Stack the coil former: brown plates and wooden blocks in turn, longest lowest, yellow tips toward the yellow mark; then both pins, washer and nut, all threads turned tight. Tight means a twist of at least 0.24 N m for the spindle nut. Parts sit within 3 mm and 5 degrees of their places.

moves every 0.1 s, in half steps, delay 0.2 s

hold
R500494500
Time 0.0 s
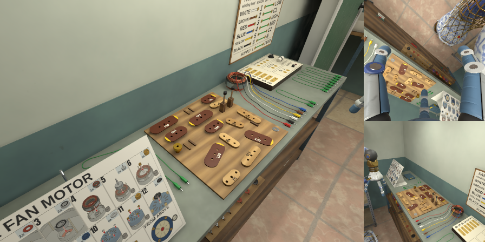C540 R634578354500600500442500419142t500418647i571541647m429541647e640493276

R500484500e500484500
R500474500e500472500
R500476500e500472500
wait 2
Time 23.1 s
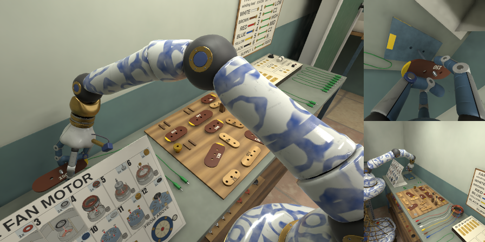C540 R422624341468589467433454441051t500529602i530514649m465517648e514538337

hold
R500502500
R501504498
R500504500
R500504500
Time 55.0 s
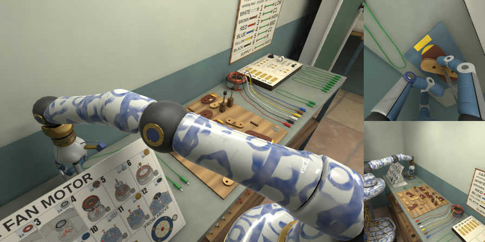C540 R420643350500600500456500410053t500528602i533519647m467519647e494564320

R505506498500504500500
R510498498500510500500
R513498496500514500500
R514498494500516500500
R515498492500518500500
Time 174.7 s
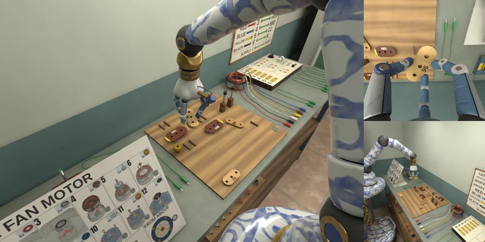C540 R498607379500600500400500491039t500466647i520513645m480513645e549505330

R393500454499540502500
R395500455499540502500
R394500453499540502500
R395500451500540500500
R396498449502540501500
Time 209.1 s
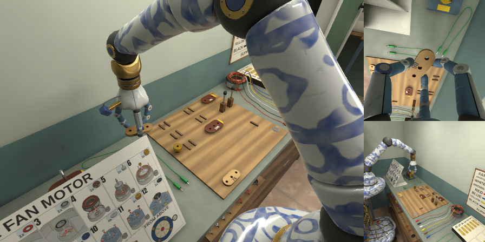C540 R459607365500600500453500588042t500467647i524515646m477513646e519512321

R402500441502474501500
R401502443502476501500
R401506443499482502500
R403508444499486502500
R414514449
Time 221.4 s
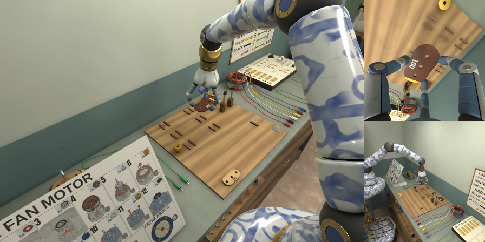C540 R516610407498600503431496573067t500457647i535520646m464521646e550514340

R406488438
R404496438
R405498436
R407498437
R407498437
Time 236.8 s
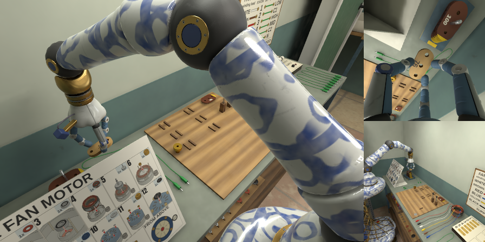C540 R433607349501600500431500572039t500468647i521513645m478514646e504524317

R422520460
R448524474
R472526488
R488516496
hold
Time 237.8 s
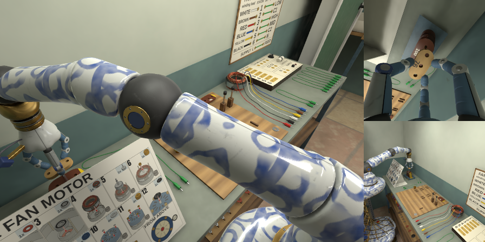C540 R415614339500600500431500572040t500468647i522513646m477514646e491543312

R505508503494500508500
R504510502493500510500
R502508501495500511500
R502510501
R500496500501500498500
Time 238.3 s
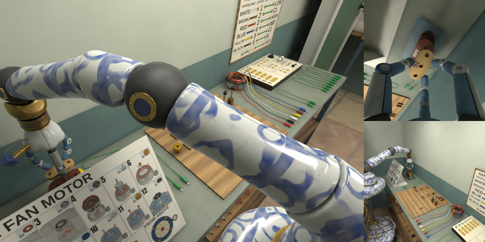C540 R415616339494600496431499572040t500468647i522513645m477514646e494538315

R500492500501500498500
hold
hold
hold
hold
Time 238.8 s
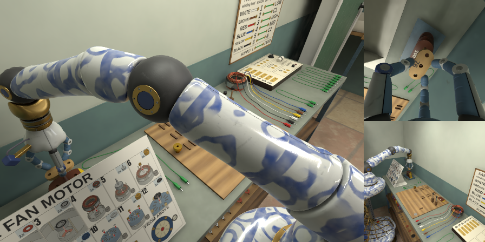C540 R415616339493600496431498572040t500468647i522513645m477514646e495538315

R502502501
R502506501499500502500
R500510500
R500496500500500500500
hold
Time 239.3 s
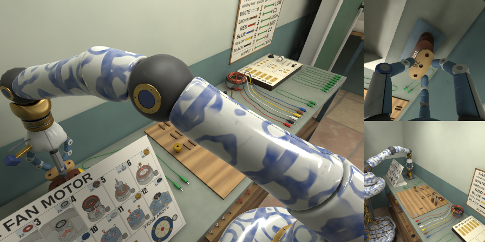C540 R415617339492600495431498572040t500468647i522513645m477514646e495538315

hold
hold
Ri496492497m502491498
hold
R500492509499500502500
R499478520495500504500
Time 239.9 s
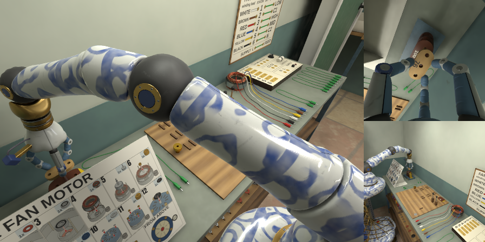C540 R415616339492600495431498572040t500468647i522513645m477514646e495537315

R498474530495500506500
R495486540496500507500
R496498534497500505500
R498500517
hold
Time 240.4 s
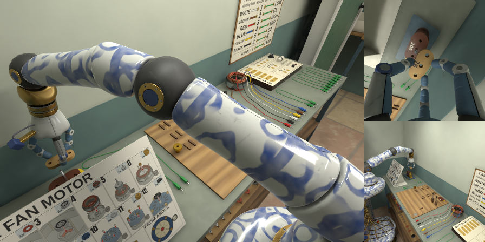C540 R414612347488599492431498572040t500468647i522513645m477514646e496541319

hold
hold
R504502479
R505504460
R506508458502498501500
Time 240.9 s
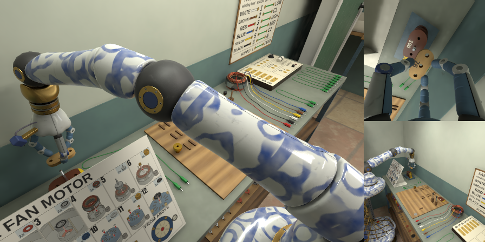C540 R414612346488599492431498573040t500468647i522513645m477514646e496540319

R505512469
R504508484
R501502494
hold
hold
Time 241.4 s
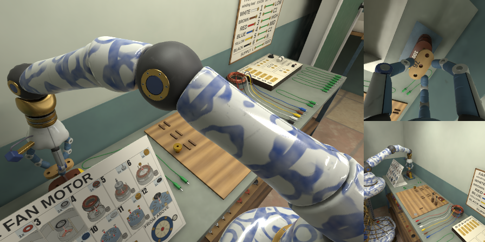C540 R415614339487599492431497572040t500468647i522513645m477514646e498534316

R500500500
R500504500
R500508500498500499500
R500510500
R500510500
R502510501
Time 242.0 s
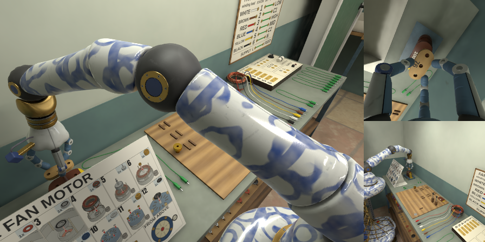C540 R415616339488599491431498572040t500468647i522513645m477514646e497535317

R502510501
R500510500
R500510500
R500510500
R500510500
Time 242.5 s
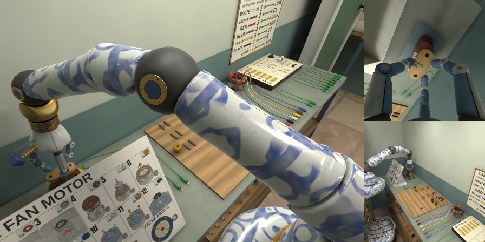C540 R415619339488599491431498572040t500468647i522513645m477514646e497536317

R500510500
R500508500
R500504500
hold
hold
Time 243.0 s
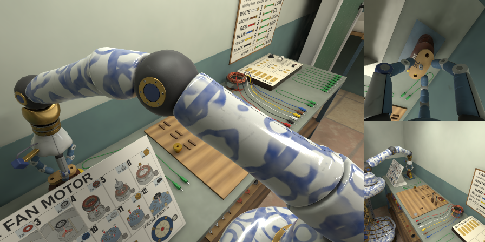C540 R415621339488599492431498572040t500468647i522513645m477514646e496537317

R500514500
R500528500
R500530500
R500522500
R502512501
hold
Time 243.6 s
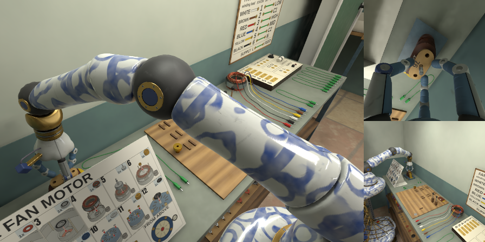C540 R415627339488599491431498572040t500468647i522513645m477514646e496540318

hold
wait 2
Ri495493498m503493498
Rt500506498i498496499m501496499
Rt500499500i501500500m500499500
Rm499500500
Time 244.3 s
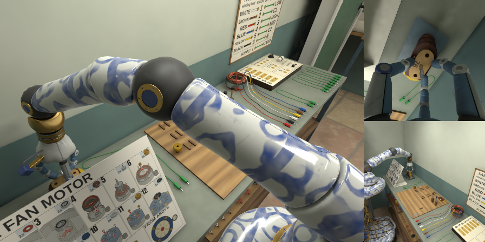C540 R415628339488599492431498572040t500468647i522513645m477514646e496540318

Rt500499500i502501500m498501500
Rt500498500i503501500
Rt500497500i504502500m497502500
Rt500497500m496502500
Rt500499500m496502500
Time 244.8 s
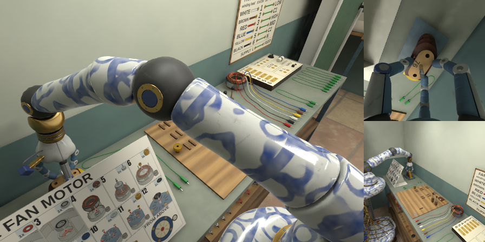C540 R415627339488599492431498572045t500465647i524514645m475515646e496540318

Rt500501500m496502500
hold
hold
R500478500t500498500i504503501m494503501
R504454502t500492500i510506501m488506501
R519430512t500487500i515508501m486507501
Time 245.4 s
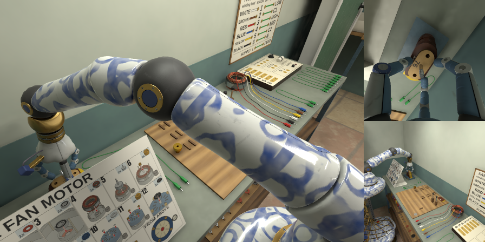C540 R415627339488599492431498572051t500464647i526516645m471517646e496539318

R536420527t500488499i513507500
R558426545501500498500m495503500
R578444558
R590464566504500497500i502501500
R594480570505502496500
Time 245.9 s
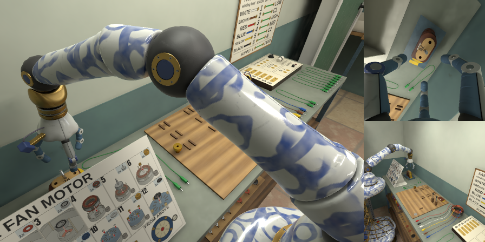C540 R425609346488599492431497572083t500450646i542524646m457525647e506524320

R595492573505502494500
R594498575
R590498579505500496500
R585500584505502494500
R577500591505502494500
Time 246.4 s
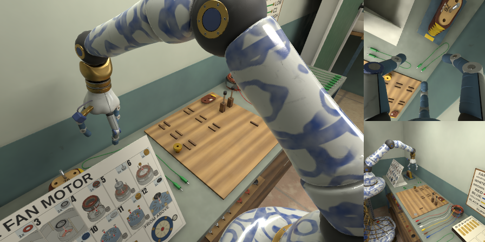C540 R450605366490599496431496572084t500449646i543525646m457525647e521515326

R569500598505500496500
R555502604505500496500
R540506610506502496500
R526528608506502496500
R518554597
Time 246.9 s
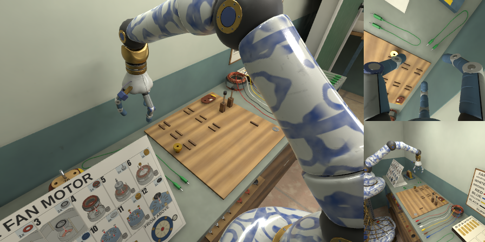C540 R469605393495600500431496573084t500449646i543525646m457525647e525523337

R510584573504500497500
R505604547
R501604525
R500594513
R500572504
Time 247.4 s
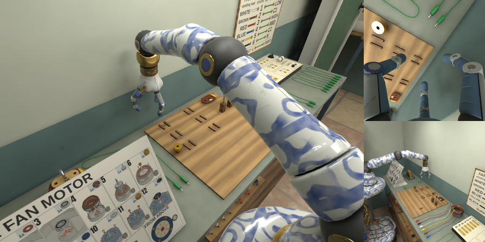C540 R472625413497600502432496573084t500449646i543525646m457525647e521548348

R498548499
R498524499502502501500
hold
hold
hold
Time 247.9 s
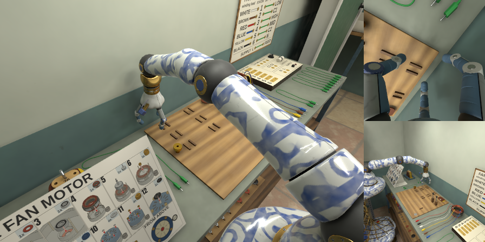C540 R472639414497600503432495573084t500449646i543525646m457525647e521554349

R500500500
hold
B499497500
B498490500
B497483500
B495477500
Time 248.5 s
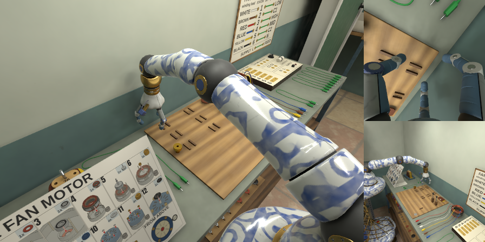C540 R473639415497600504432495573084t500449646i543525646m457525647e522554350

B494471500
B493465500
B492461500
B491457500
B490453500
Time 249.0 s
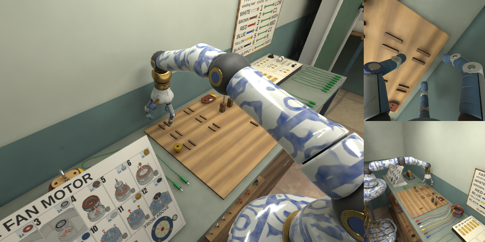C540 R484639426497600504432495573084t500449646i543525646m457525647e534554362

B489450500
B489449499
B490448499
B490448500
B489450500
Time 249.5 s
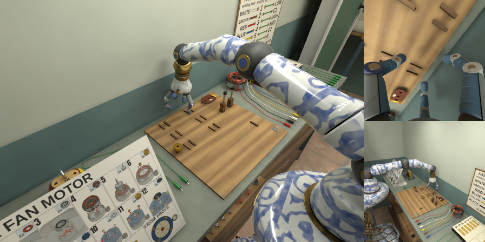C540 R505639444496600504432495574084t500449646i543525646m457525647e555554380

B490452500
B491455500
B491458500
B492463500
B494468500
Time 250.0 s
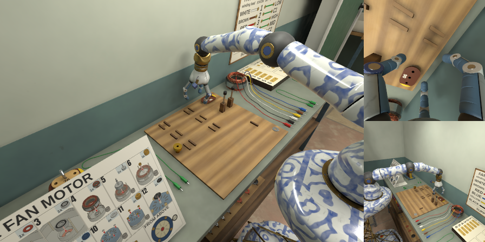C540 R526639464496600503432495574084t500449646i543525646m457525647e574554398

B495474500
B496480500
B497487500
B498494500
hold
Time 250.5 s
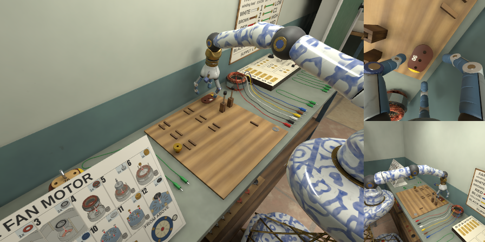C540 R536639473496600503432495574084t500449646i543525646m457525647e584554407

hold
hold
hold
R497516501
R493532501500498500500
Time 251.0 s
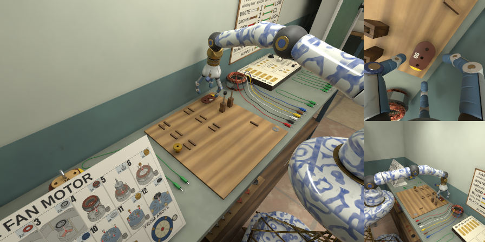C540 R536639473496600503432495574084t500449646i543525646m457525647e584554407

R493538501
R495532502
R497524501
R500518500
R500510500
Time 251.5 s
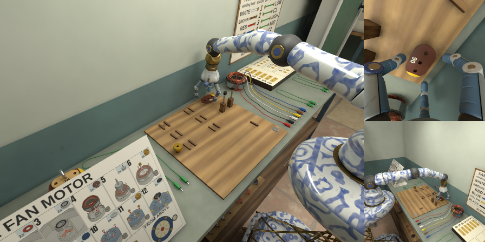C540 R535648473497600503432495573084t500449646i543525646m457525647e583563408

hold
hold
hold
Rt500505500i496497500m504498499
hold
Rt500505500i496497500m504498500
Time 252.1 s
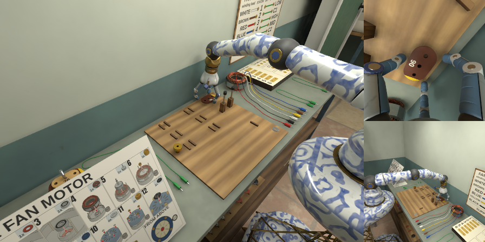C540 R535649473496600503432495573083t500450646i542524646m457525647e583564408

Rt500505500i496498500m504498500
Rt500505500i496498500m504497500
Rt500504500i496498500m504498500
Rt500504500i496498500m504498500
Rt500504500i496498500m504498500
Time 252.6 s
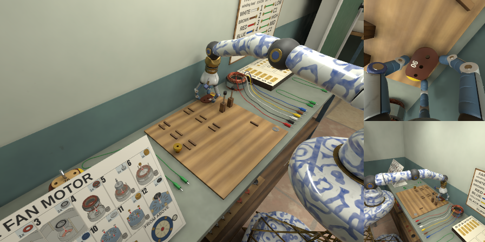C540 R535649473496600503432495573066t500459646i536521647m464521646e583564408

Rt500501500i498499500m501499500
Rt500504499i494496499m505496499
Rm506496499
Rt500505500i493496499m507496499
hold
Rt500505499i494496499
hold
R500492500
R500480500
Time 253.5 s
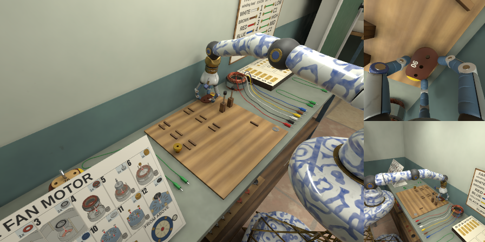C540 R535649473496600503432495573064t500459646i534520647m465520646e583564408

R498460499
R497440496t500506499i496497499m505494499
R492422489
R482406478
R471406460500498500500t500506500i495497499m505497499
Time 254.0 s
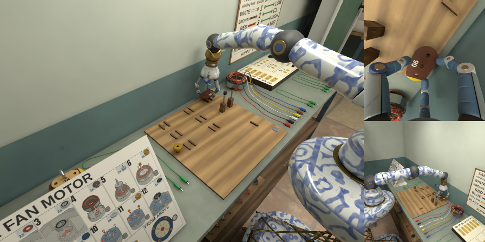C540 R533634472496600504432495573054t500464646i530517646m470517646e583554407

R458416445t500504500i496498499m504499499
R449434434t500499501i500500501m500501501
R465466453t500503501i498499501m502499501
hold
R499500502t500504501i497498501m503498501
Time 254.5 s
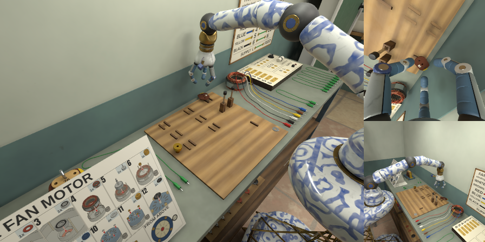C540 R524617459496600504431494572048t500467646i527516646m473516646e580537398

R499500502t500505500i497498500m504498500
Rt500505500i496498500m504498500
Rt500506500i496498500m504498500
Rt500505500i496498500m504498500
Rt500505500i496498500m504498500
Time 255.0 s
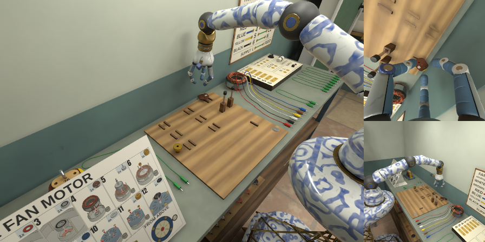C540 R524617459496600504431495572033t500476647i521513646m478512647e580537398

Rt500505500i496498500m504498500
Rt500505500i496498500m504498500
Rt500505500i496497500m504498500
Rt500505500i496497500m504497500
Rt500505500i496497500m504497500
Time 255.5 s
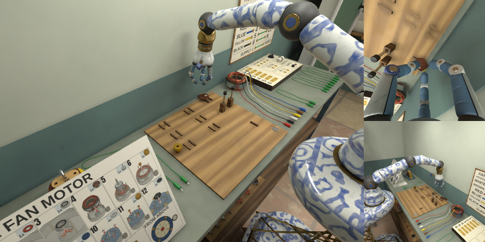C540 R524617459496600504431495572020t500483647i516509647m484510647e580537399

Rt500505500i496498500m504497500
Rt500505500i496498500m505498500
Rt500505500i495498500m505498500
Rt500505500i495497500m505498500
Rt500501500i499500500m500499500
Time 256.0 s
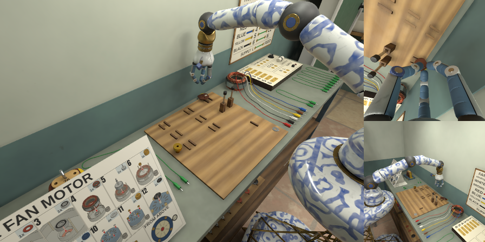C540 R524617459496600504431495572005t500491647i510506647m490506647e580537399

Rt500491500i506503500m494503500
Rt500484500i511506500m489506500
Rt500481500i515508500m485509500
Rt500482500i516509500m484509500
Rt500482500i517510500m483510500
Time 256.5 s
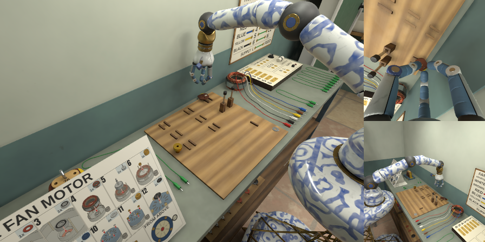C540 R524617459496600504431495572031t500475647i520511647m480512647e580537399

Rt500482500i517510500m483510500
Rt500485500i514508500m486508500
hold
hold
hold
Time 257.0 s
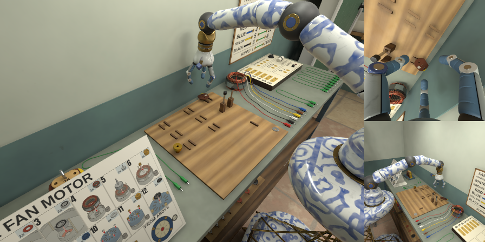C540 R524617459496600504431495572076t500453647i540523647m460523647e580537399

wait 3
Rt500506500i497498500m496502500
Rt500505500
Rt500505500i497498500m496502500
Rt500505500i497498500m496502500
Rt500505500i497499500m496502500
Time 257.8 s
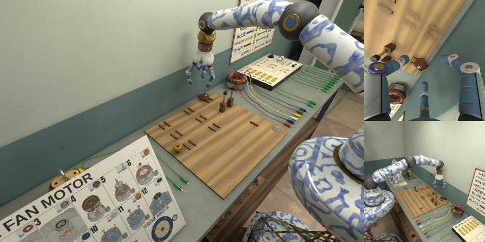C540 R524617459496600504431495572076t500457647i538522647m455526647e580537399

Rt500505500i497499500m496503500
Rt500505500i497499500m496503500
Rt500504500i497498500m496503500
Rt500504500m496502500
Rt500505500i497498500m496502500
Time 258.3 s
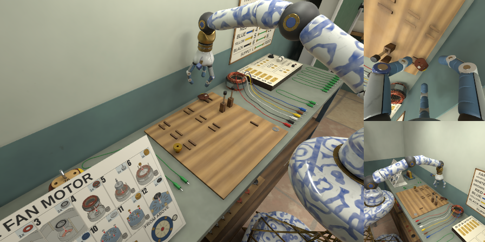C540 R524617459496600504431495572073t500465647i534520647m449530647e580537399

hold
Ri497498500m497501500
R501502498m498501500
R507518495497500501500i497498500m498501500
R513536491496500500500m498501500
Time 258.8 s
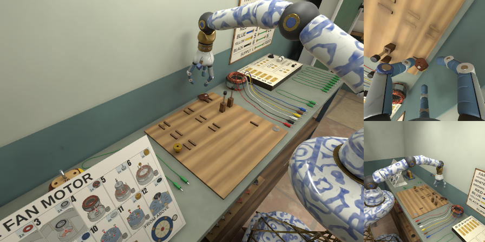C540 R524617459496600504431495572070t500469647i531518647m445531647e580537398

R517548488491500500500i497498500m498501500
R518554487487502500500
R516558490487502500500i497498500m499501500
R513556493487500500500i498499500m499501500
R507552495489500499500m499501500
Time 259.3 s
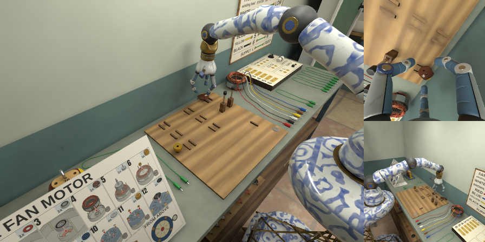C540 R528630456496600495432501573069t500469647i527516647m443532647e582542402

R503542499m499501500
R500524500m499501500
R500508500499500502500m499501500
Rm498501500
hold
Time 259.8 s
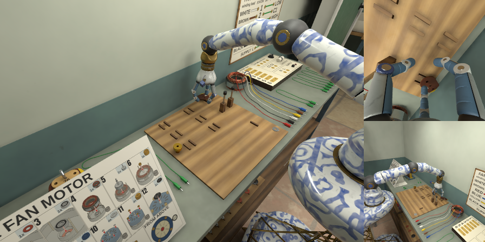C540 R529639455497599490432505573069t500469647i526515647m442534647e581549404

hold
R500502500m499501500
R500506500m499501500
R500510500m499501500
R500510500m498501500
R500510500
